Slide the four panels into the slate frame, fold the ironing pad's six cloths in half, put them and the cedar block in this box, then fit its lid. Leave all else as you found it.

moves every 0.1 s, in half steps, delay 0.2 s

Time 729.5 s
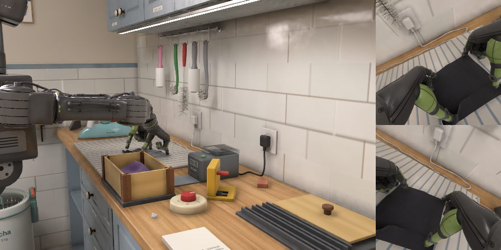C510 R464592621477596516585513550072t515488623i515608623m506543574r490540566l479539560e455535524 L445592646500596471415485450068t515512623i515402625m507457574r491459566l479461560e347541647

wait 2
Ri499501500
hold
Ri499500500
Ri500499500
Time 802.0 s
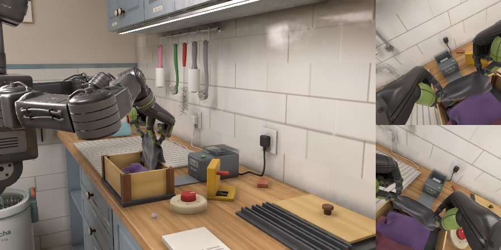C510 R475559527485597521590504544000t515540623i517555625m507545564r490543557l478542551e452525430 L461560557521596481411511456000t515461623i516446624m507455564r490457557l478458551e390525622

R491506497 L489504498
R491506497 L487504496
R491506497 L487504496498500502500
R491504497 L487502496
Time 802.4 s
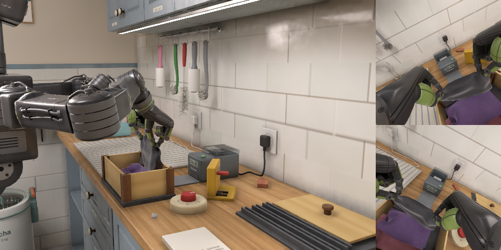C510 R473562526485597520589505544000t515540623i517555625m507545564r490543557l478542551e451525430 L460562556520596480411510456000t515461623i516446624m507455564r490457557l478458551e390526622

R491504497 L487502496
R492504499 L487500496
R492504499 L487500496500500502500
R491506497 L489502496498500502500
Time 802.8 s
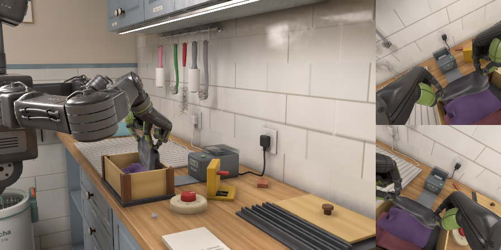C510 R472563526485597520590505544000t515540623i517555625m507545564r490543557l478542551e451526429 L457563555519596480411509456000t515461623i516446624m507455564r490457557l478458551e390526622

R491506497 L489504496
R489506498 L489504498
R489506498 L489504498500500502500
R491506497498500502500 L489504496
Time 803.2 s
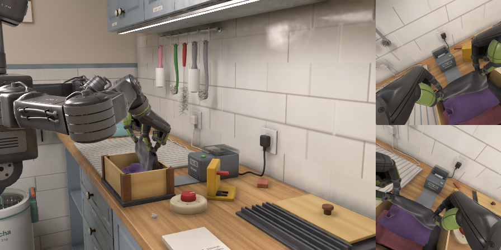C510 R471565525485597520589504544000t515540623i517555625m507545564r490543557l478542551e450526428 L456564554518596479411507456000t515461623i516446624m507455564r490457557l478458551e390527622

R491506497 L489504496498500502500
R491506497 L489506498
R491506497 L489506498498500502500
R491506497 L489506498
